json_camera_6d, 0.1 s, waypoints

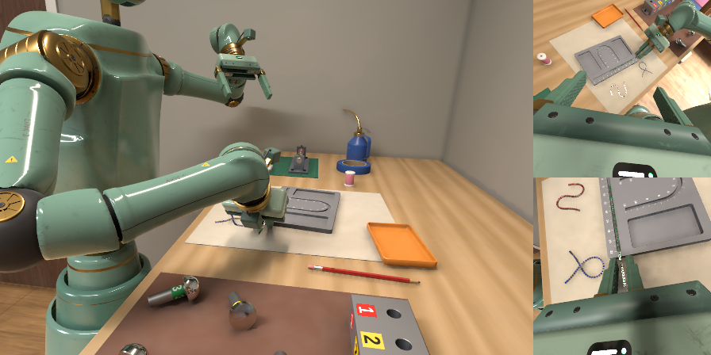R -5 91 694, 16 48 86, 97 11 -24, 14. L -48 -222 878, 34 85 -41, -86 10 -50, 110. Camera 309, 2 -96 -29
{"right": {"position": [-0.005, 0.091, 0.694], "rotation": [0.210, -0.870, 0.447, 0.965, 0.111, -0.237], "gripper": 0.014}, "left": {"position": [-0.048, -0.222, 0.878], "rotation": [0.383, -0.524, -0.761, -0.860, 0.100, -0.501], "gripper": 0.110}}

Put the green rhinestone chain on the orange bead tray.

{"right": {"position": [-0.005, 0.092, 0.695], "rotation": [0.210, -0.869, 0.448, 0.965, 0.111, -0.238], "gripper": 0.008}, "left": {"position": [-0.048, -0.222, 0.878], "rotation": [0.382, -0.524, -0.761, -0.860, 0.100, -0.501], "gripper": 0.110}}
